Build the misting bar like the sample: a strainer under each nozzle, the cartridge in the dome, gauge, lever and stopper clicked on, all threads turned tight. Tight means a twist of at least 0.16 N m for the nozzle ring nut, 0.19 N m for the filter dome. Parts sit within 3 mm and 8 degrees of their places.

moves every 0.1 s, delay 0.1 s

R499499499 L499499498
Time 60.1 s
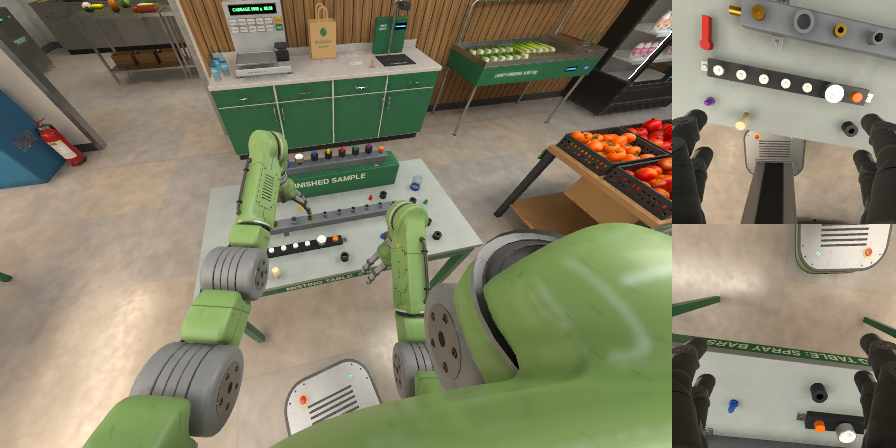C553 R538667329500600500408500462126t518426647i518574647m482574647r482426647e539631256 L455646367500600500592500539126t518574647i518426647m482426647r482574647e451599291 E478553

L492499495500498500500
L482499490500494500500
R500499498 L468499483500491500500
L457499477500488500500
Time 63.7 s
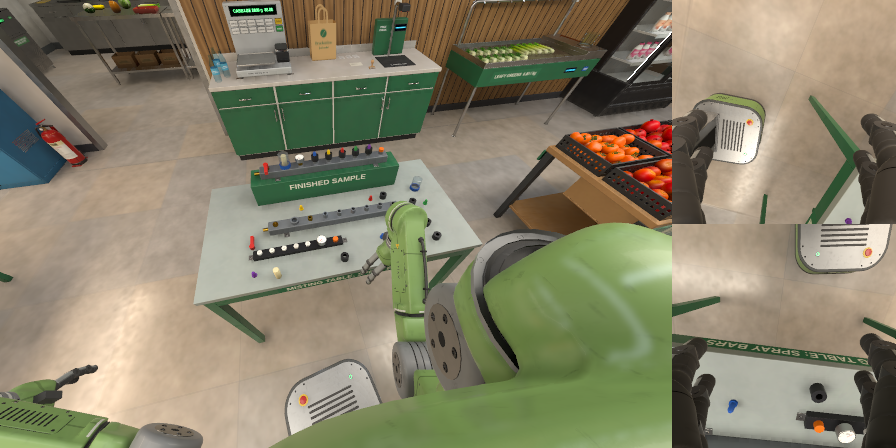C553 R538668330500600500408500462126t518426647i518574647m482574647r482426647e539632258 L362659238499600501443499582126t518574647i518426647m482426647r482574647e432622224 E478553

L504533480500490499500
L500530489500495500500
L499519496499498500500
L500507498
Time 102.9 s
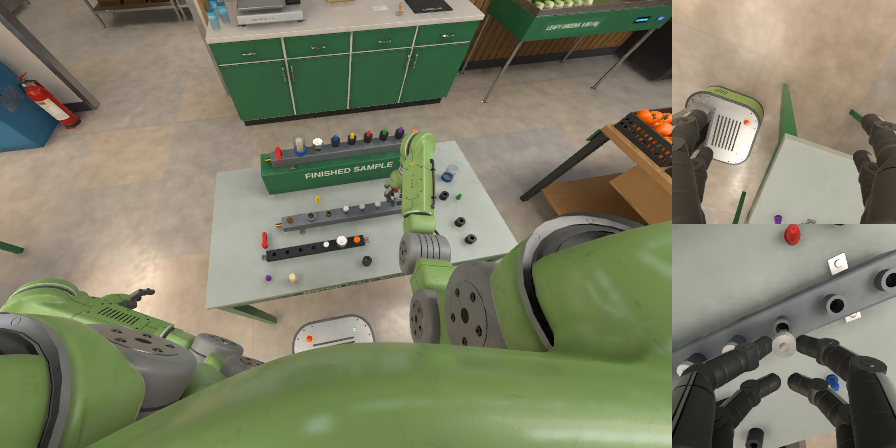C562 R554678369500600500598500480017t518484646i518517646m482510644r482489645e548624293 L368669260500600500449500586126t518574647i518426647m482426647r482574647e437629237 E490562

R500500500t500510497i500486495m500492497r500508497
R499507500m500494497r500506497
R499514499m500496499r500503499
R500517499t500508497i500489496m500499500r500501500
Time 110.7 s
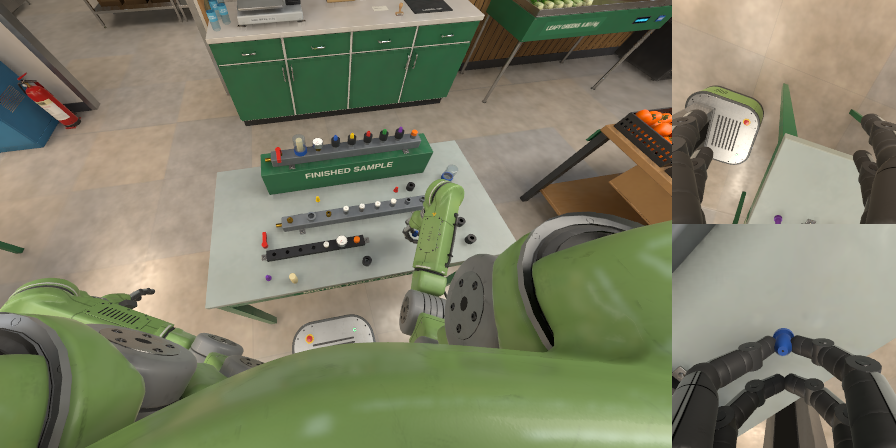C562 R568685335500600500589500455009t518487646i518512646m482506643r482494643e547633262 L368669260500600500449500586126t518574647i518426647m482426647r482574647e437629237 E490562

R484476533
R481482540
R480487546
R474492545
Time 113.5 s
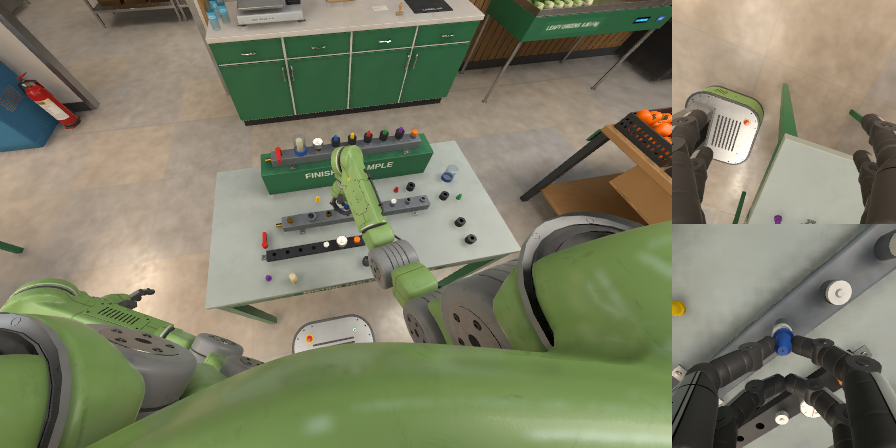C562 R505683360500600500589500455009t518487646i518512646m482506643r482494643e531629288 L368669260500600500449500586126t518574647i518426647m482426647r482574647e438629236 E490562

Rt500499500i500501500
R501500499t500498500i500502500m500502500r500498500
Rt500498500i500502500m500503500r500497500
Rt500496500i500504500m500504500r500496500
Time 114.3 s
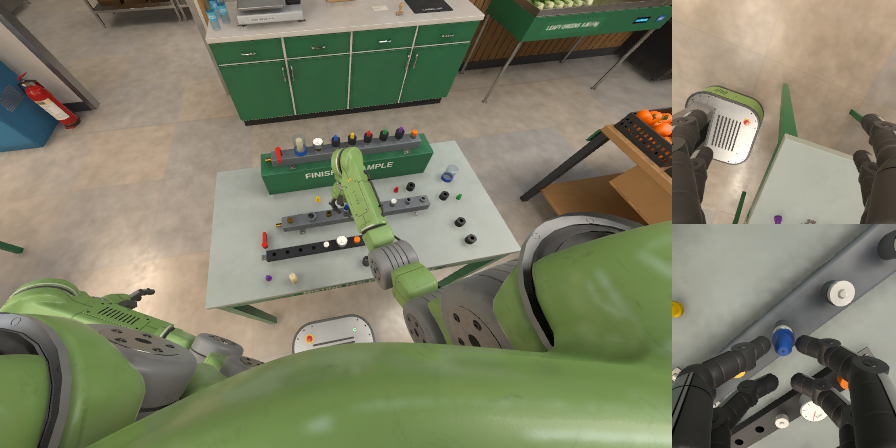C562 R505684360500600500589500455021t518481647i518518646m482514645r482486645e532629288 L368669260500600500449500586126t518574647i518426647m482426647r482574647e438629236 E490562

R501493499m500504501r500496501
R501488499m500502501r500498501
R500484500t500499500i500501501m500502501r500498501
R496483493500501500500t500496500i500505501m500505501r500495501
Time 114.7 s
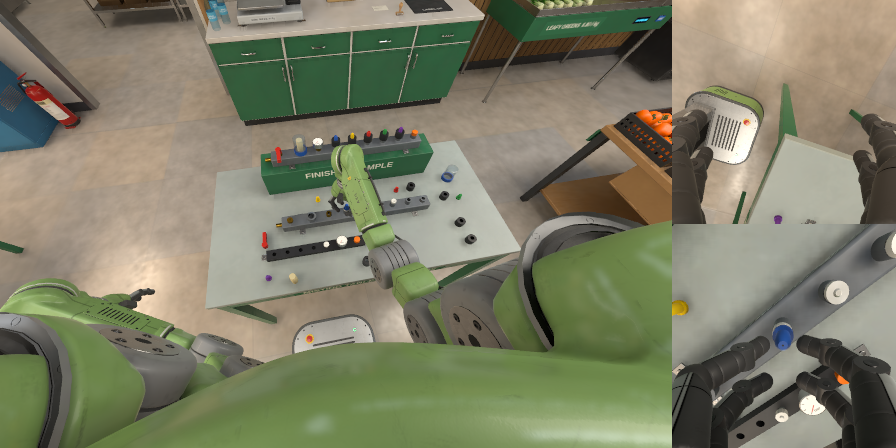C562 R505680360500600500589500455022t518481647i518519646m482519646r482481646e532628288 L368669260500600500449500586126t518574647i518426647m482426647r482574647e438629236 E490562

R490484481500503500500
R484489470500505500500
R479495463499506500500
R477500460499507500500
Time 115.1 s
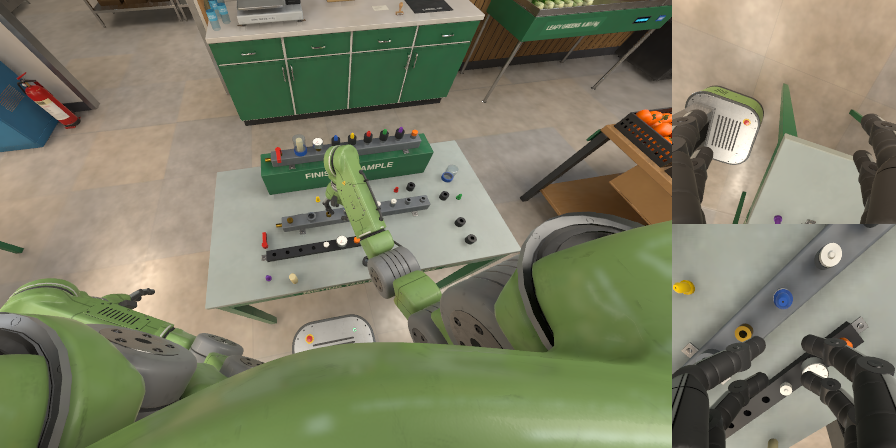C562 R500675351500600501587500450030t518477647i518523647m482523647r482477647e531628283 L368669260500600500449500586126t518574647i518426647m482426647r482574647e438629236 E490562

R476502459500508500500
R477507461500507500500
R480513465499507500500
R485518473499507501500
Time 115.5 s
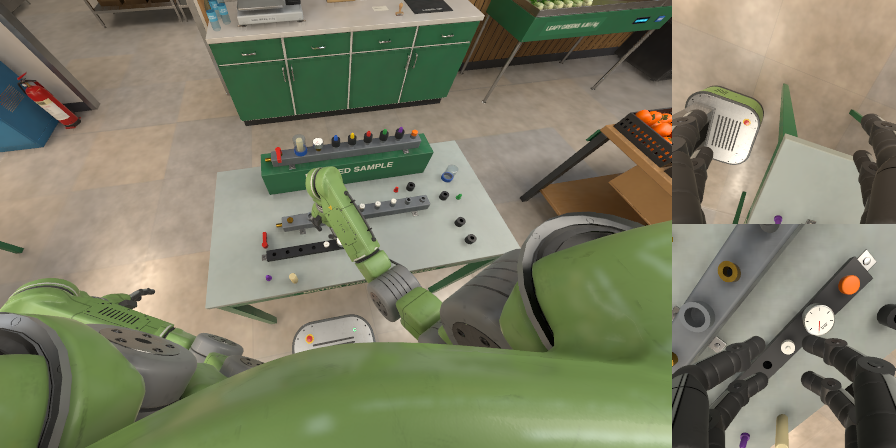C562 R489677334501600501581500441031t518477647i518524647m482523647r482477647e531632273 L368669260500600500449500586126t518574647i518426647m482426647r482574647e438629237 E490562

R490522482499507501500
R495519490500505500500
R499513496500503500500
R501508498
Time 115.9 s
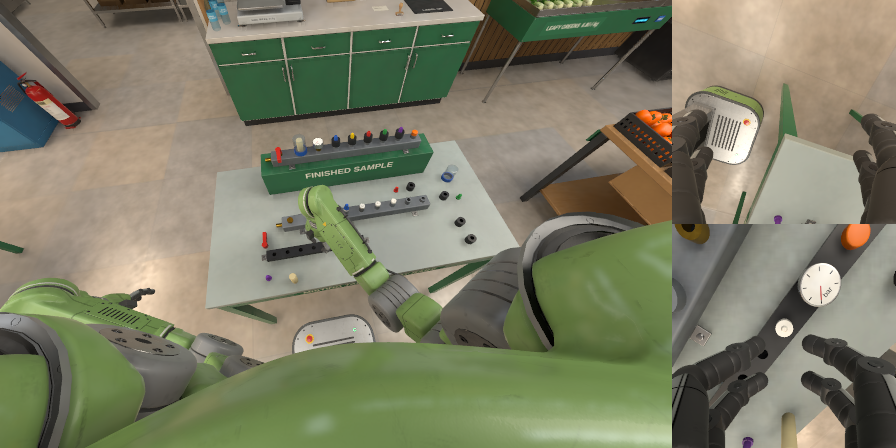C562 R485685327501600500575500434031t518477647i518524647m482523647r482477647e532636268 L368669260500600500449500586126t518574647i518426647m482426647r482574647e438629237 E490562

hold
hold
hold
R501501500
R501508500
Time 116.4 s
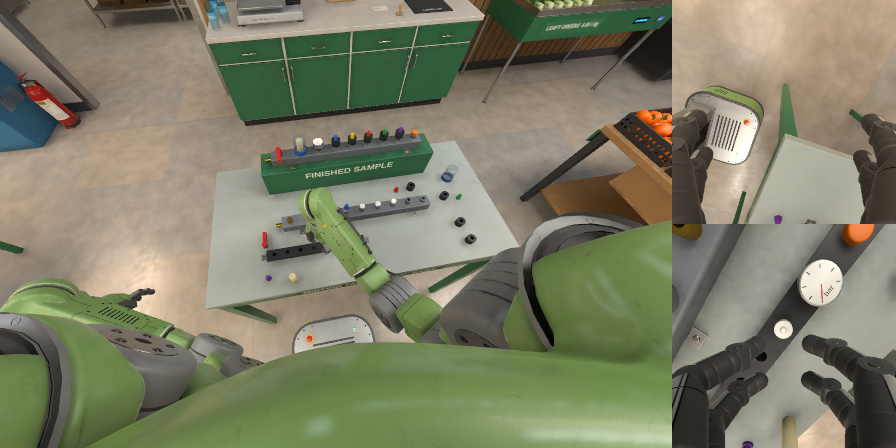C562 R485687327501600500575500434031t518477647i518524647m482523647r482477647e532636267 L368669260500600500449500586126t518574647i518426647m482426647r482574647e438629237 E490562

R501515499
R501518499
R501516499
R502513499
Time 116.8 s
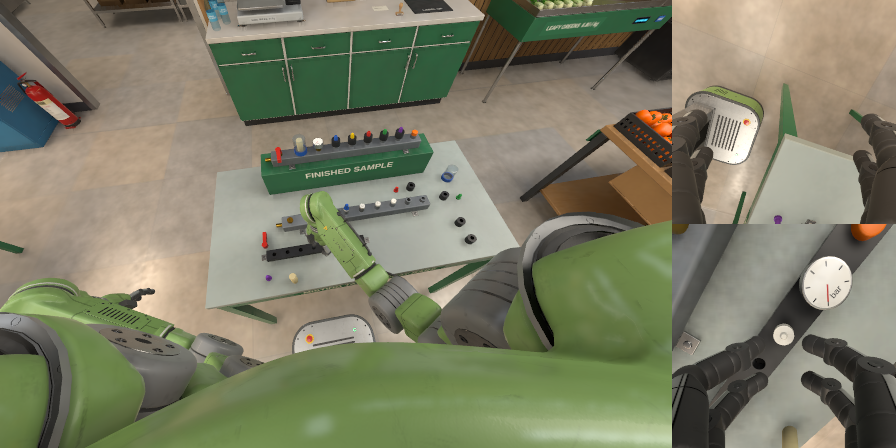C562 R485693327501600500575499434031t518477647i518524647m482523647r482477647e533638267 L368669260500600500449500586126t518574647i518426647m482426647r482574647e438629237 E490562

R501510499t500503500i500496500m500496500r500504500
R501507500t500505500i500494500m500494500r500506500
R501504500t500505500i500494500
Rt500505500i500494500m500494500r500506500
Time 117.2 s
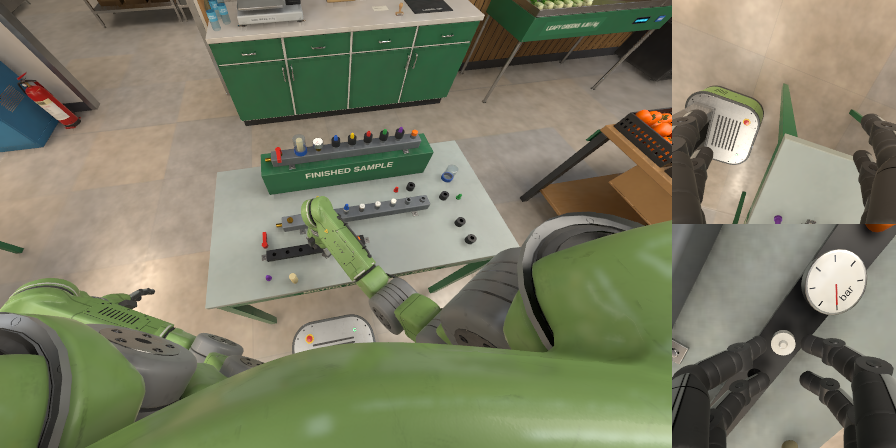C562 R485697327501600500575499434024t518480647i518520647m482520647r482481647e533639267 L368669260500600500449500586126t518574647i518426647m482426647r482574647e438629237 E490562

Rt500502500i500495499m500496499r500504499
Rt500506498i500490497m500491497r500509497
Rt500509496i500485494m500487494r500513494
R501499499t500511496i500485494m500487495r500513495
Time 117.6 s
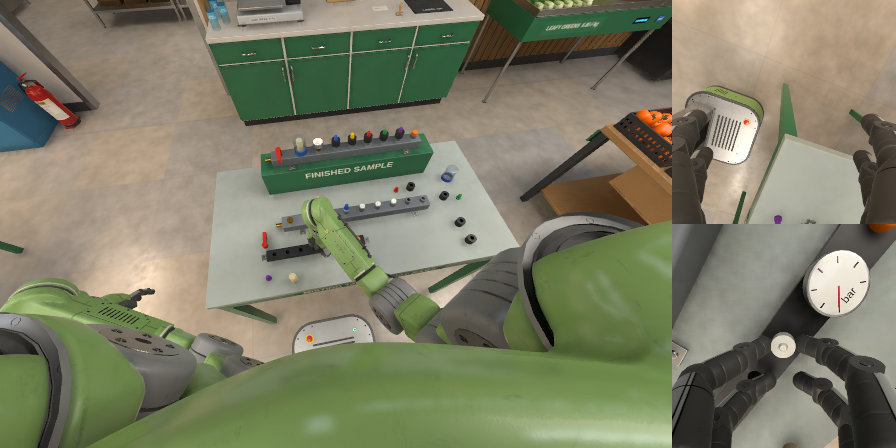C562 R485698327501600500575500434017t518483647i518516647m482512645r482488645e533639267 L368669260500600500449500586126t518574647i518426647m482426647r482574647e438629237 E490562

R501494499t500511496i500485494m500490496r500509496
R501489499m500494498
R501483500m500495498r500505498
R502478500t500509497i500487495m500497499r500504499
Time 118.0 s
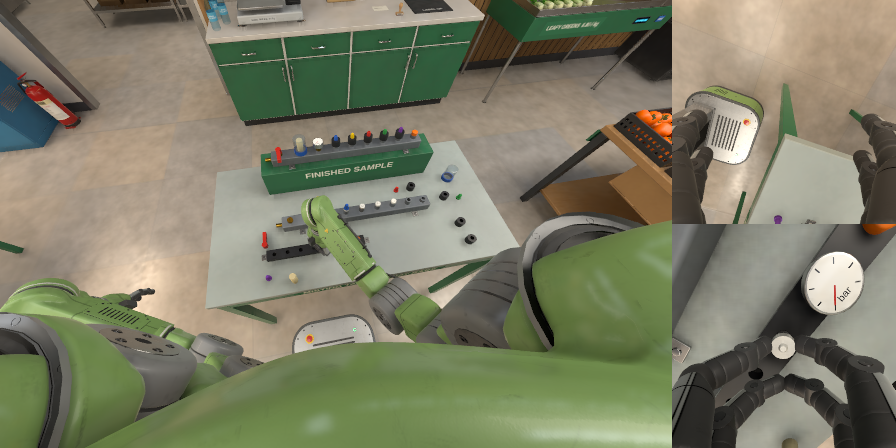C562 R485695327500600500575500434016t518484646i518516647m482506643r482494643e533638267 L368669260500600500449500586126t518574647i518426647m482426647r482574647e438629237 E490562

R507471503500503500500t500508497r500503499
R515467508500505500500i500488496m500498500r500502500
R527470515500507500500t500507498i500490497m500499500r500501500e503495507 Le500499500
R539477521499509500500t500506498
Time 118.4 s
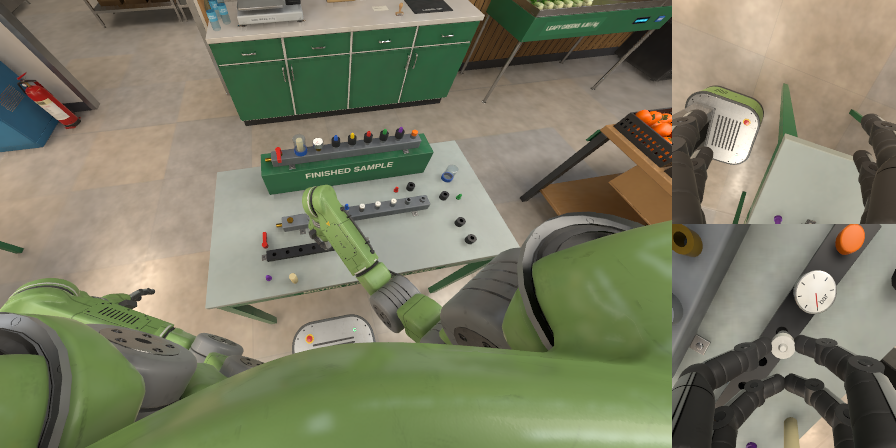C562 R488683329500600500572500431016t518484646i518516647m482507643r482493643e533636268 L368669260500600500449500586126t518574647i518426647m482426647r482574647e438629237 E490562

R545485525499510500500i500491497m500501500r500499500
R546491527500510500500t500504499i500493498m500502501r500498501
R547496527500510499500i500495498m500503501r500497501
R547498526500510499500t500503499m500503501r500497501
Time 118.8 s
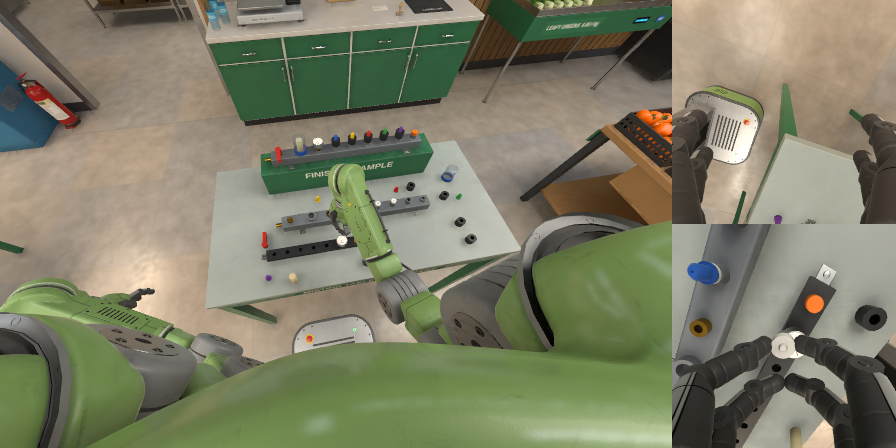C562 R508676341499600500560500420017t518483647i518516647m482508644r482492644e537633273 L368669260500600500449500586126t518574647i518426647m482426647r482574647e437629237 E490562

R547499526501510499500i500496499m500503501r500497501
R547500526501510499500t500503499i500496499m500503501r500497501
R547500526500510499500i500495498m500501500r500499500
R547500526500510499500t500504499i500494498m500499500r500501500
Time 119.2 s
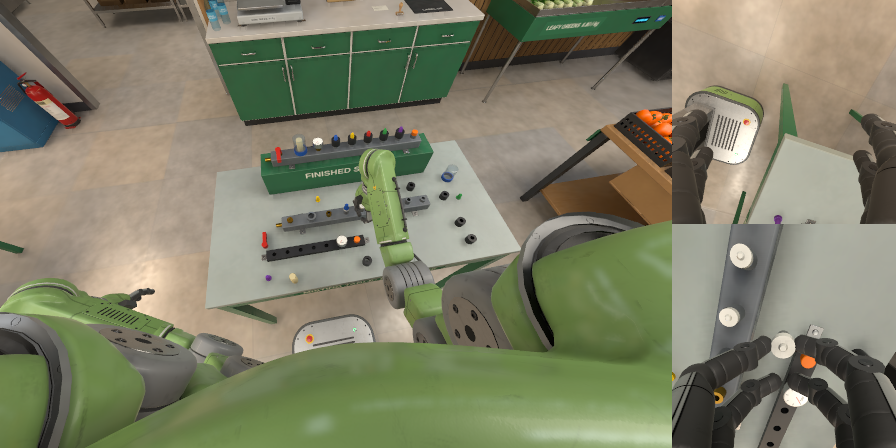C562 R526676352499600500549500413017t518483647i518516647m482511645r482489645e540632278 L368669260500600500449500586126t518574647i518426647m482426647r482574647e438629237 E490562

R546499526501510499500t500505498m500498499
R546499526501510500500t500506498i500493497m500497499r500503499
R546499526501509500500t500505498m500498499r500502499
R544499525501509499500i500493498r500501500
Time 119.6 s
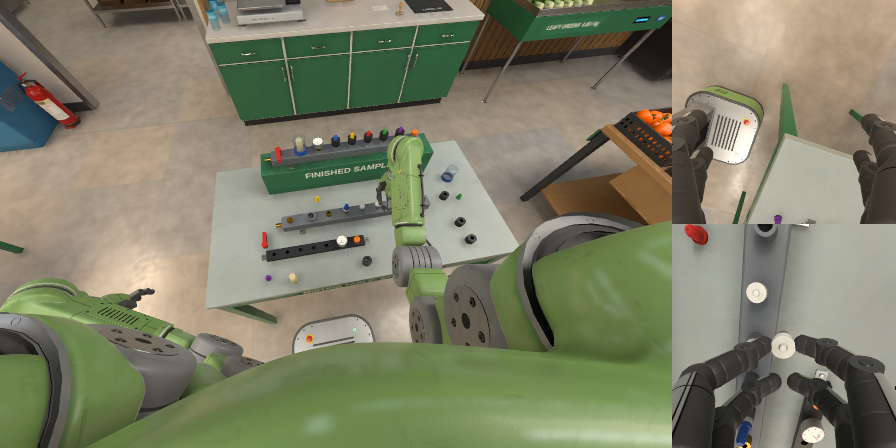C562 R546676364499600499535500406017t518483647i518516647m482510645r482490645e545629289 L368669260500600500449500586126t518574647i518426647m482426647r482574647e437629236 E490562

R538499522501509499500m500501500
R531500518501509499500t500505498m500499500r500501500
R522502512501506499500i500492497
R512504506501503500500m500499500r500500499
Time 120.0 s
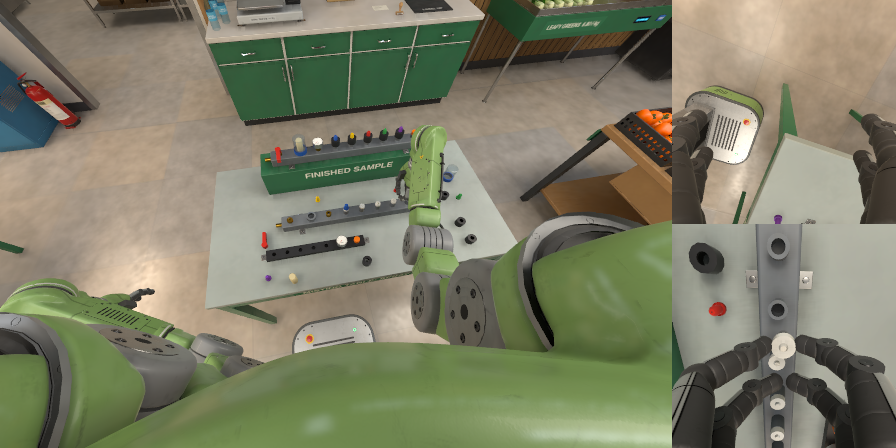C563 R564676374500600500520500402017t518484646i518516647m482509644r482491645e553624300 L368669260500600500449500586126t518574647i518426647m482426647r482574647e437629236 E490562

R505503502i500493498m500501500
Rt500504499r500499500
Rt500505498i500493498m500500499
Rt500506498i500491497m500498499r500502500
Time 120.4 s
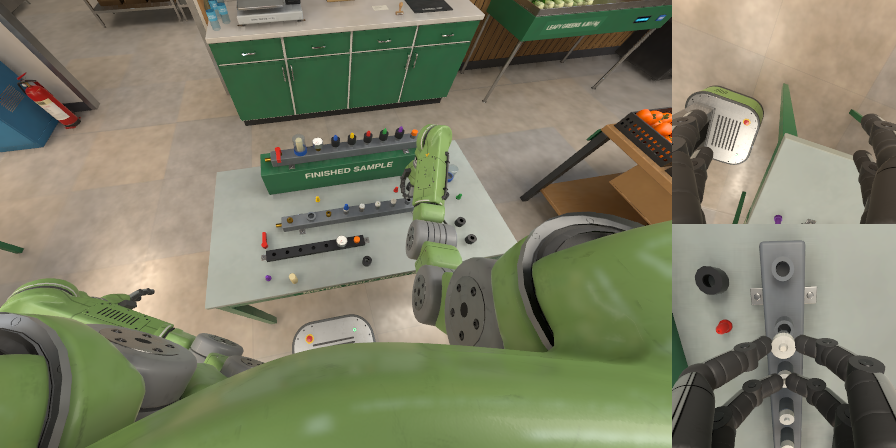C562 R567677376500600500519500402017t518484646i518516647m482509644r482491644e553624300 L368669260500600500449500586126t518574647i518426647m482426647r482574647e437629236 E490562

R500500499r500502499
R500507499500500499500t500507498i500489497m500497500r500503499
R500514498
R500517498i500490497m500499500
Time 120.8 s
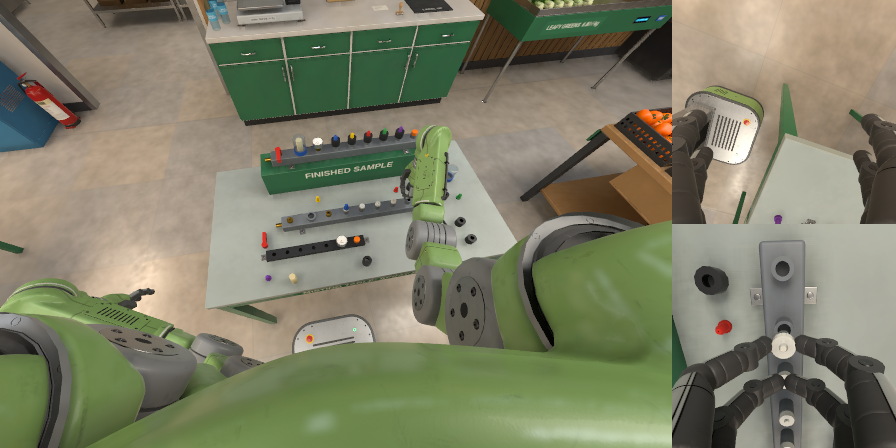C562 R566679376500600500519500402016t518484646i518516647m482507644r482492644e553625300 L368669260500600500449500586126t518574647i518426647m482426647r482574647e437629236 E490562

R500515499t500505498i500492497m500501500r500499500
R500513499t500504499i500494498m500503501r500498501
R500510499t500503499i500496498m500502501
R500506499t500501499i500498499m500500501r500500501
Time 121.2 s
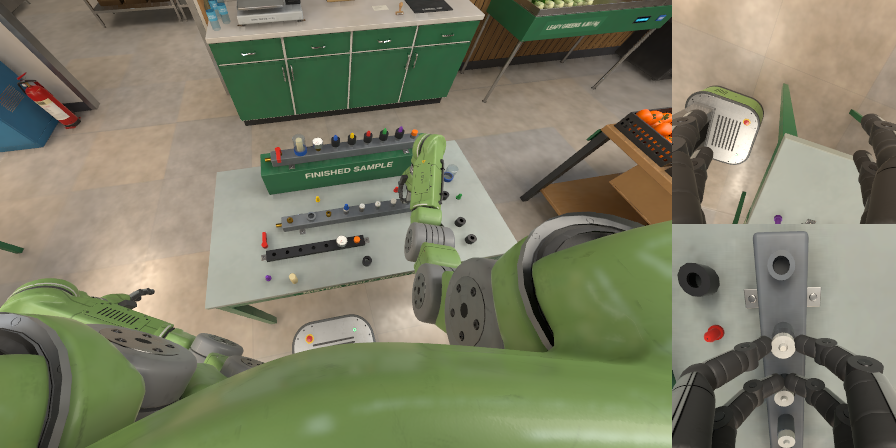C562 R566686376501600500519500402017t518483647i518516647m482508644r482492644e553626300 L368669260500600500449500586126t518574647i518426647m482426647r482574647e437629236 E490562

R500503499t500500499i500501500m500499500r500501500
Rt500499500i500501500m500500499r500500499
Rt500498500i500502500m500501499r500498499
Rt500497500i500502500m500503499
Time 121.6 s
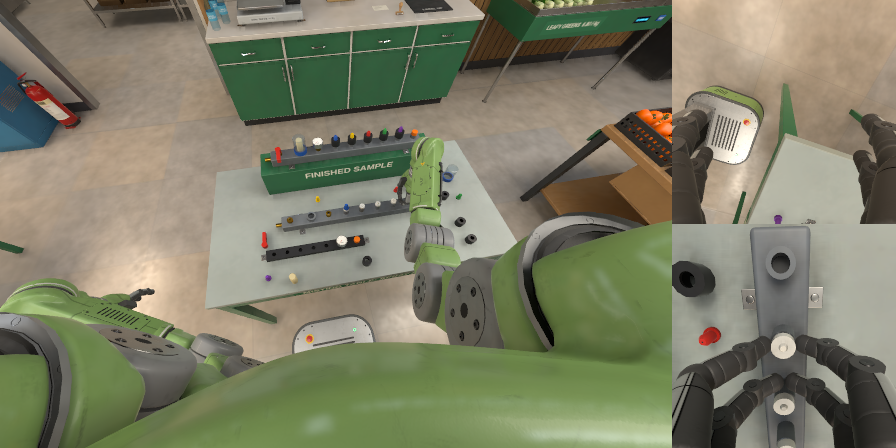C562 R566688376501600500519500402019t518482646i518517647m482508645r482492644e553627299 L368669260500600500449500586126t518574647i518426647m482426647r482574647e437629236 E490562

Rt500495500i500506500m500508501r500492501
Rm500511502r500490502
Rt500498500i500503499m500510502r500490502
Rm500507501 Lt500499500i500501500m500501500r500499500
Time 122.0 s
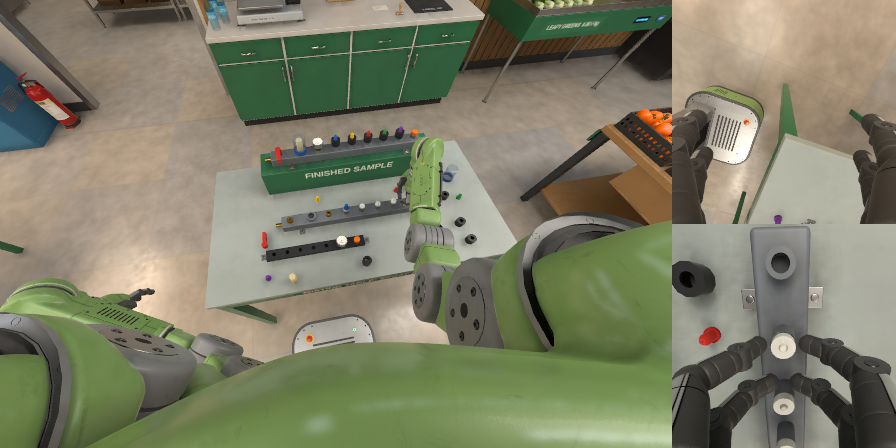C562 R566688376501600500519500402028t518478647i518522647m482514645r482485645e553627299 L368669260500600500449500586126t518574647i518426647m482426647r482574647e437629236 E490562

R501497499m500504501r500496501 L503500506500499500500t500494500i500506500m500506500r500494500
R501494499r500497501 L508500517500498500500t500488500i500512500m500512500r500488500
R500490499m500502501 L509499528500497500500t500489500i500512500m500512500r500488500e499497505
R500487499 L508499537500495500500t500491500i500511500m500511500r500489500
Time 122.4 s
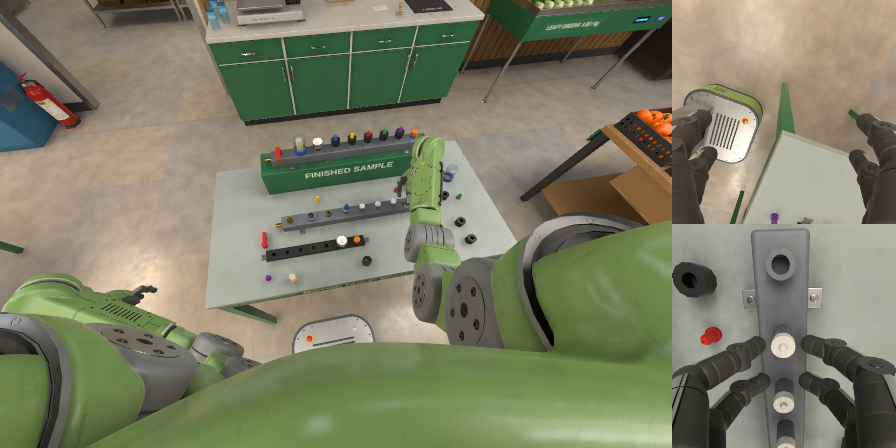C562 R567687376501600500519500402029t518477647i518522646m482521646r482479646e553627299 L369669264500600500448500585120t518568647i518432647m482432647r482568647e438629237 E490562

R503480497500501500500 L506500542501494500500t500494500i500511500m500511500r500489500
R507471493499503500500 L504500543501495500500t500495500i500511500m500511500r500489500
R515467485500506500500 L508499541501495500500t500495500i500511500m500511500r500489500
R525470476500507500500 L518499538501494500500t500493500i500511500m500511500r500489500
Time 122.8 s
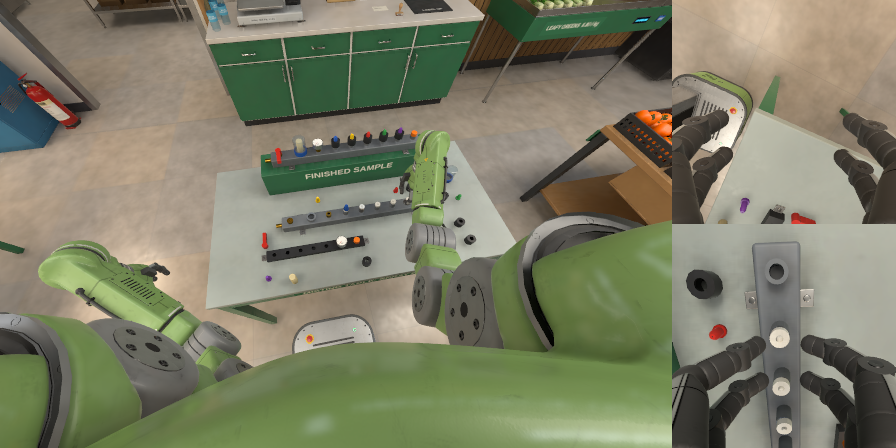C563 R568679374501600500517500401029t518477647i518522646m482522647r482478647e553625299 L372670282500600500442500581095t518557647i518446647m482446647r482554647e434630242 E490562

R532478470499508500500 L527499534501494500500t500492500i500511500m500511500r500489500
R536485467499509501500e506499493 L531498532501495500500t500491500i500511500m500511500r500489500e506498507
R539491465499508501500e511506483 L533498530501495500500t500491500i500512500m500512500r500488500
R539495465500508500500e510505482 L534499529501495500500t500491500i500512500m500512500r500488500
